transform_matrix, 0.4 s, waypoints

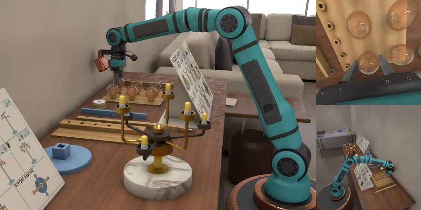R 883 -20 58, -1 0 -100, -27 96 0, 57. Base. Camera -48 1437 537, 42 -85 -32, -89 -45 2
matrix: -0.963 -0.271 -0.006 0.883 -0.271 0.963 -0.003 -0.020 0.006 -0.002 -1.000 0.058; gripper: 0.057
base: 0.000 0.000 0.000

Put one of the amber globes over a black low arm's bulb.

matrix: -0.965 -0.263 -0.004 0.831 -0.263 0.965 -0.003 0.053 0.004 -0.002 -1.000 0.168; gripper: 0.053
